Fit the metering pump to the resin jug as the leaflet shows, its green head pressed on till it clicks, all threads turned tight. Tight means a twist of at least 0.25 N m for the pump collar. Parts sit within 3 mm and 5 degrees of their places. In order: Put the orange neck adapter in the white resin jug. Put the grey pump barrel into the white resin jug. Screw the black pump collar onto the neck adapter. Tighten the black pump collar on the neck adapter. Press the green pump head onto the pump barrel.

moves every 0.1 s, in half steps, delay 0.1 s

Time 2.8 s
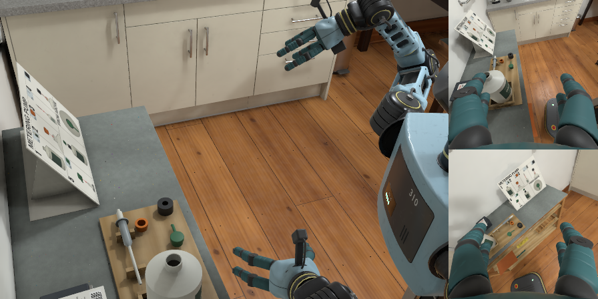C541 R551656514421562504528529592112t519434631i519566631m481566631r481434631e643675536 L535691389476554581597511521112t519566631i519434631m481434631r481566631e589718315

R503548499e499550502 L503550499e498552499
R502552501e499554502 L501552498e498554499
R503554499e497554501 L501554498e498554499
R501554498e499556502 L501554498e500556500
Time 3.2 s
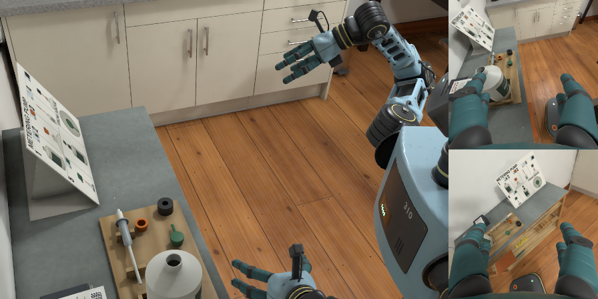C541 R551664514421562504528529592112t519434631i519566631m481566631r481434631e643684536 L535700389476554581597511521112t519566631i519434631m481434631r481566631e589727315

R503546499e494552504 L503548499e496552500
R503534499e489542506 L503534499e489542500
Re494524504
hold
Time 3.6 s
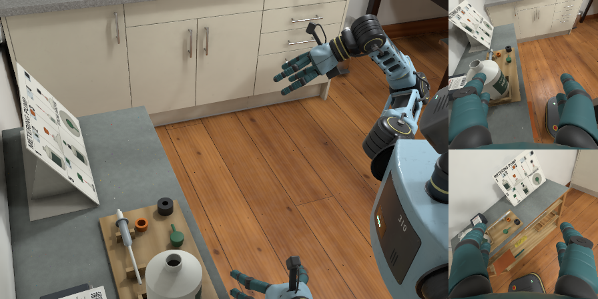C541 R551671514421562504528529592112t519434631i519566631m481566631r481434631e642691537 L535707389476554581597512521112t519566631i519434631m481434631r481566631e588735314

hold
hold
hold
hold
R475510487502498501500t500503500i500497500m500497500r500503500
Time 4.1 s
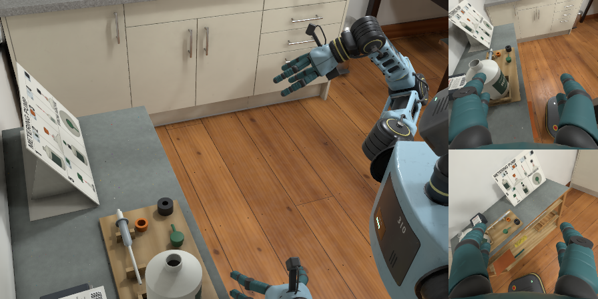C541 R551671514421562504528529592112t519434631i519566631m481566631r481434631e642691536 L535707389476554581597511521112t519566631i519434631m481434631r481566631e588735314

R445520476502496501500t500512500i500488500m500488500r500512500
R414530462504494500500
R395538456504494500500t500511500i500489500m500489500r500511500
R386544452505492502500t500511499i500490499m500490499r500510499
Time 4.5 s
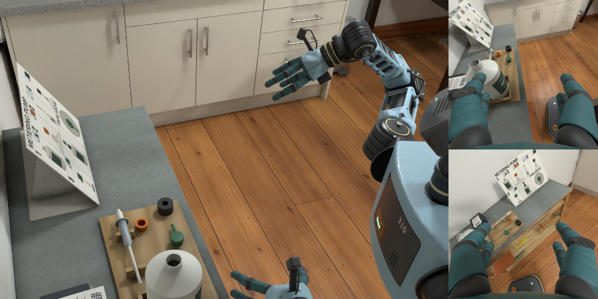C541 R541675510422562503526528593094t519445631i519556632m481556632r481444632e634686540 L535707389476554581597512521112t519566631i519434631m481434631r481566631e588735314

R382546450505492502500t500511500i500489500m500489500r500511500
R383546449505490504500t500511500i500489500m500489500r500511500
R383546449505490504500t500512500i500488500m500488500r500512500
R384548447505490504500t500512500i500489500m500489500r500511500
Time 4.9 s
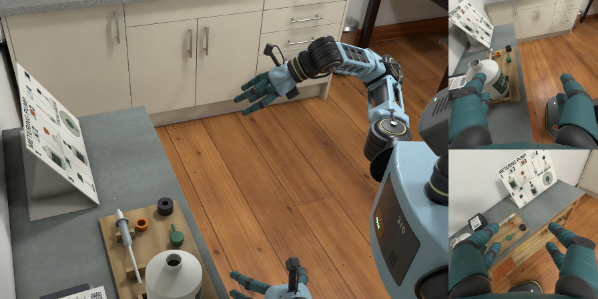C541 R521682502421562501521525594070t519458631i519544631m481544631r481456631e616683544 L534707389476554581597511521112t519566631i519434631m481434631r481566631e588735314

R385548449505492502500t500505500i500489500m500489500r500511500
R385550449505492502500t500504500i500495500m500495500r500505500
R385552449507490503500t500501500i500499500m500499500r500501500
R385554447507490503500t500507499i500492499m500492499r500508499
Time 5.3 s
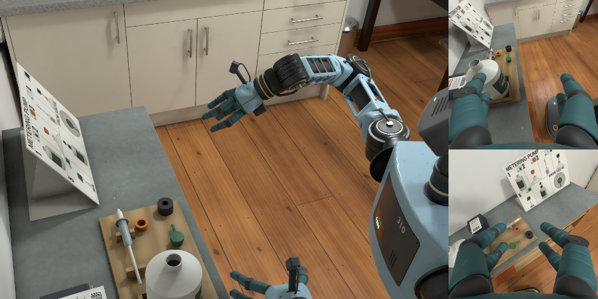C541 R501691494421562499516522596051t519467631i519534631m481534631r481466631e594686542 L535707389476554581597511521112t519566631i519434631m481434631r481566631e588735314

R387556448507488505500t500501500i500499500m500499500r500501500e399528467
R389560449507488505500t500506499i500490498m500490498r500510498e409526462
R390564452509488504500t500498500i500501500m500501500r500499500
R394568453509486504500
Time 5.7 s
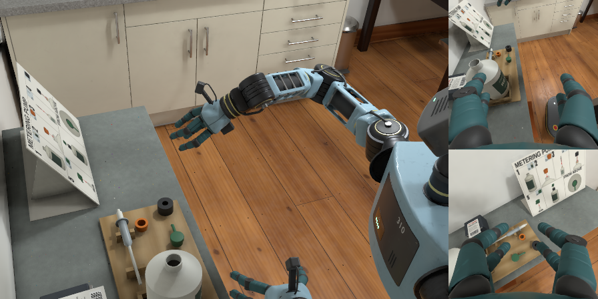C541 R482701485421561496509519598041t519471631i519528631m481528631r481472631e578691536 L535707389476554581597511521112t519566631i519434631m481434631r481566631e588735314

R399574456511484505500
R413584460513482506500
R432596466515480506500
R462608477515476506500
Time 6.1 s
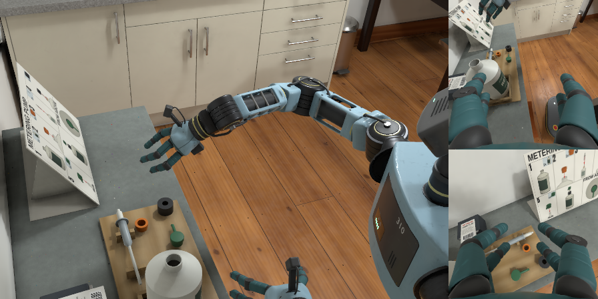C541 R465713478421560492500512599046t519469631i519531631m481531631r481469631e567696528 L534707389476554581597511521112t519566631i519434631m481434631r481566631e588735314

R490618487515474506500
R504624495515476506500
R507622499513480506500
R503610499509486504500
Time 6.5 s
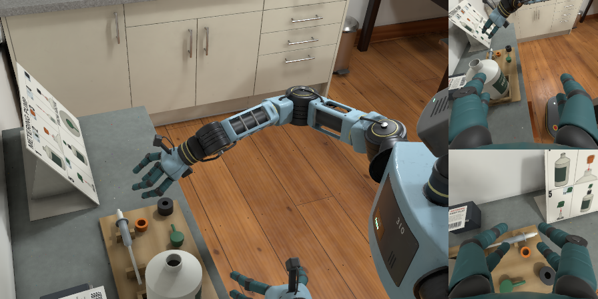C541 R462733475420559487486504599046t519468631i519531631m481531631r481469631e569703528 L535707389476554581597511521112t519566631i519434631m481434631r481566631e588735314

R499592497505490502500
R497568497504494502500
R497548497
R499526497
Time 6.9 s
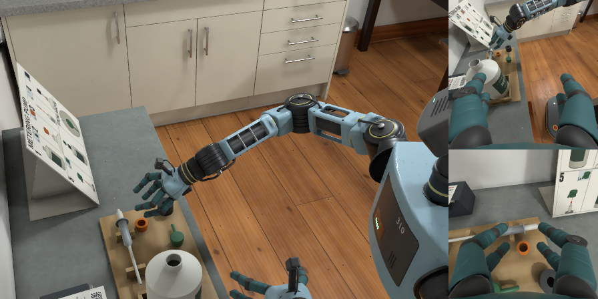C541 R462748475420558484480500598046t519468631i519531631m481531631r481469631e569708526 L534707389476554581597511521112t519566631i519434631m481434631r481566631e588735314

hold
hold
hold
hold
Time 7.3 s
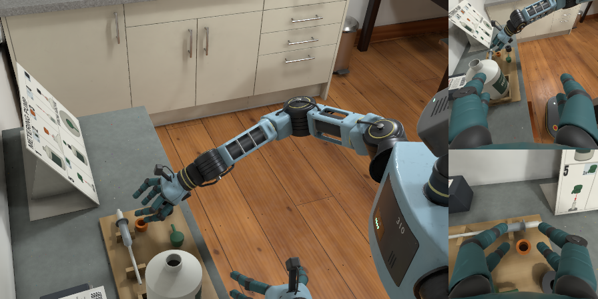C541 R462751475420558484480500598046t519468631i519531631m481531631r481469631e569708526 L535707389476554581597511521112t519566631i519434631m481434631r481566631e588735314

hold
hold
R503496499
hold
hold
R502498501
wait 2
R496516498t500502500i500496500m500496500r500504500
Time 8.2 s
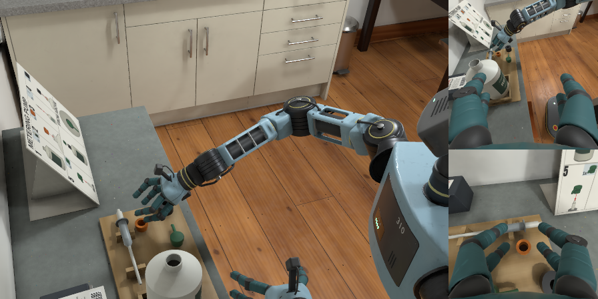C541 R462750475420558484480500598046t519468631i519531631m481531631r481469631e569708526 L535707389476554581597511521112t519566631i519434631m481434631r481566631e588735314

R488536497t500506499i500490498m500490498r500510498
R484554497t500502500i500496500m500496500r500504500e485520478
R486560498i500502500m500502500r500498500e485520478
R494552499t500498501
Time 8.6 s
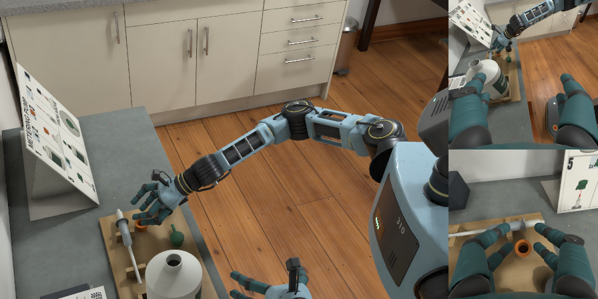C541 R459758474420558484480500598038t519472631i519526631m481526631r481474631e567711523 L534707389476554581597511521112t519566631i519434631m481434631r481566631e588735314

R498540499
R503522499
R503510499
hold
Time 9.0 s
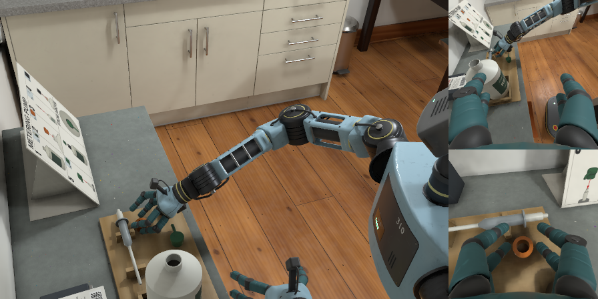C541 R459763474420558484480500598043t519470631i519530631m481530631r481470631e566713522 L535707389476554581597511521112t519566631i519434631m481434631r481566631e588735314

Rt500505500i500496500m500496500r500504500
hold
Rt500505500i500496500m500496500r500504500
Rt500504500i500496500m500496500r500504500
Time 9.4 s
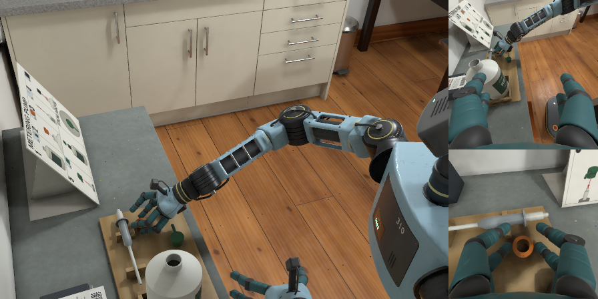C541 R459763474420558484480500598035t519475631i519526631m481526631r481474631e566713522 L535707389476554581597511521112t519566631i519434631m481434631r481566631e588735314

Rt500501500i500499500m500499500r500501500
Rt500507498i500490498m500490498r500510498
Rt500501500i500497500m500497500r500503500
Rt500507498i500491498m500490498r500510498
Rt500498501i500502501m500499501r500501501
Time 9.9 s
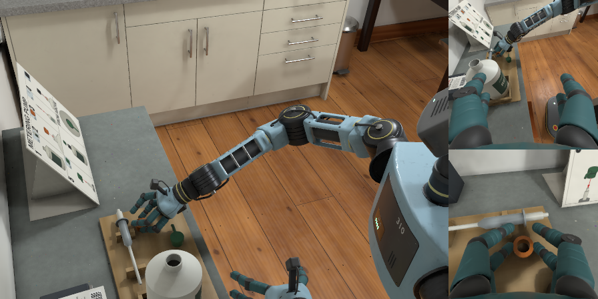C541 R459763474420558484480500598025t519479630i519520630m481523631r481477631e566713522 L535707389476554581597511521112t519566631i519434631m481434631r481566631e588735314

hold
Rm500499500
Rm500498500r500502500
Rr500503499
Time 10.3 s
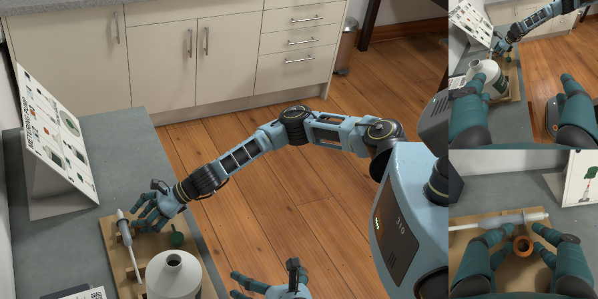C541 R459763474420558484480500598028t519478631i519522631m481523632r481477632e566713522 L535707389476554581597511521112t519566631i519434631m481434631r481566631e588735314

Rm500497499
hold
R501484498r500503499
R503458499m500497499r500504499
R504422495501500498500m500496499
R507392490502500496500
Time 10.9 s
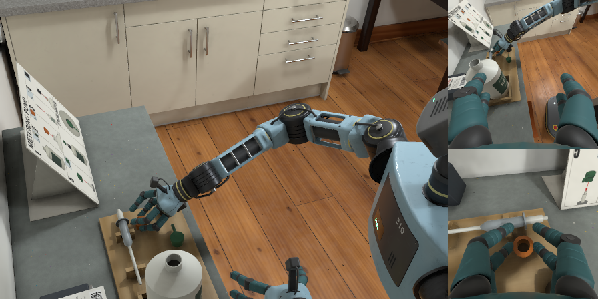C541 R459758474420558484480500598028t519478631i519522631m481523631r481477631e566711523 L534707389476554581597511521112t519566631i519434631m481434631r481566631e588735314

R510372482501500494500r500504499
R514364473501498494500r500505499
R517362462501498494500m500495499
R522366451501498494500
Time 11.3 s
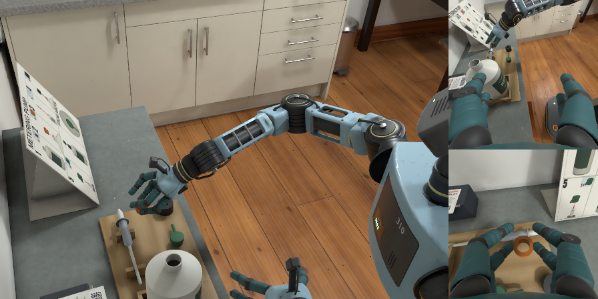C541 R460737470422561484480500598028t519478631i519522631m481523631r481477631e565703525 L535707389476554581597511521112t519566631i519434631m481434631r481566631e588735314

R527372438501498494500e470452483
R534380428501498492500r500505499
R538388414501498492500
R542398405501498492500
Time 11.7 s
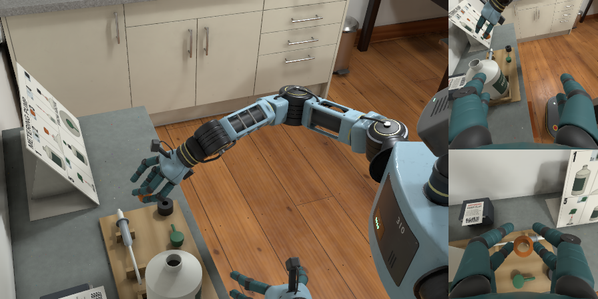C541 R465716459425564484479500598028t519478631i519522631m481523631r481477631e560695521 L535707389476554581597511521112t519566631i519434631m481434631r481566631e588735314

R544414395503498493500m500494499r500506499
R546430385503500493500
R548450377501500492500r500506498
R550468371501498494500
